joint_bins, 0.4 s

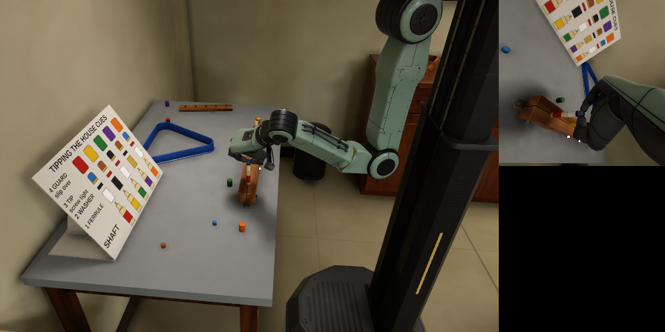R joints -19 -7 129 -45 -97 9, 458 -39 127, -12 -51 -85, 96 -28 3, 2, tips 22 40 129, 24 69 131, 8 53 81, -14 50 72. Torso joints 693. Base. Camera 390 950 767, 6 -83 -55, -100 -7 1

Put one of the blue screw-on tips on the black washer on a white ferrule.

128 128 128 128 128 128 27 128 122 128 128 135 127 128 128 129 128 127 130 128 128 128 128
